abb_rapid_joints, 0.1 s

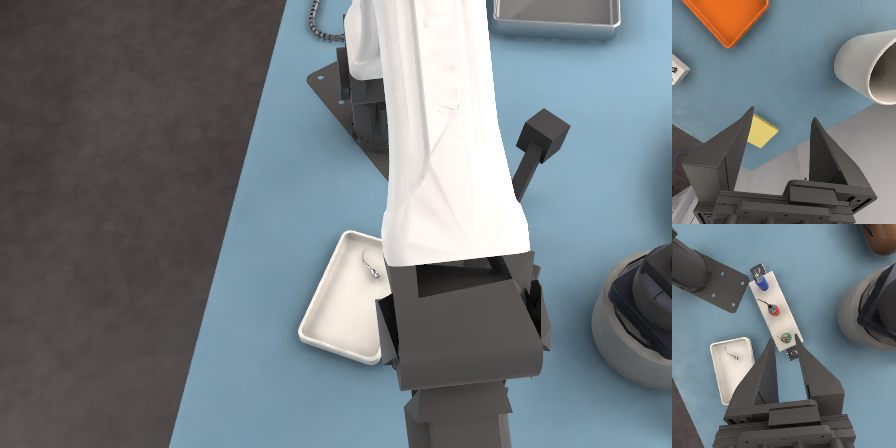R joints 64 19 109 79 76 25, 95 -99 908, -41 -29 -87, -59 81 0, 28. L joints 1 26 75 80 91 1, 397 296 959, -3 2 -100, 0 100 2, 75. Camera 334 140 1470, -24 -50 -83, -85 52 -7
T_ROB_R: MoveAbsJ [63.7,19.4,108.6,78.8,76.3,24.5], vmax, fine, tool0;
T_ROB_R: g_MoveTo 28.0;
T_ROB_L: MoveAbsJ [1.1,26.3,75.2,80.3,91.1,1.2], vmax, fine, tool0;
T_ROB_L: g_MoveTo 75.0;

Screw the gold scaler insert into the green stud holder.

T_ROB_R: MoveAbsJ [70.6,23.2,103.9,81.9,81.5,14.9], vmax, fine, tool0;
T_ROB_R: g_MoveTo 25.8;
